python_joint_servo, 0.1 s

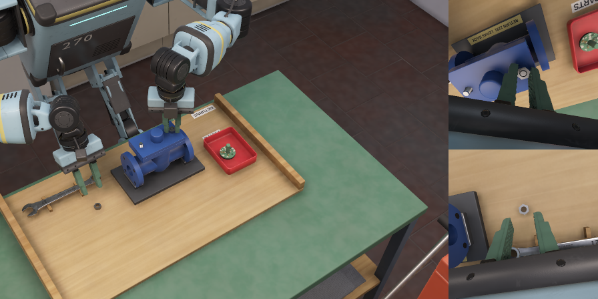R joints 113 53 -88 118 -114 80 64, 529 -231 80, 39 2 -92, 4 -100 0, 30. L joints 123 10 -82 79 -87 100 -145, 531 7 164, 0 1 -100, 56 83 1, 16. Torso joints 395. Base. Camera 1468 -558 1341, -52 41 -75, 57 82 5
right.servo_j([1.980, 0.925, -1.529, 2.058, -1.982, 1.392, 1.123])
right.gripper.move(0.030)
left.servo_j([2.139, 0.171, -1.431, 1.378, -1.523, 1.743, -2.524])
left.gripper.move(0.016)
torso.move(0.395)
base.move(0.000, 0.000, 0.000)

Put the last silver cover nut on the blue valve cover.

left.servo_j([2.135, 0.172, -1.425, 1.381, -1.528, 1.746, -2.775])
left.gripper.move(0.000)
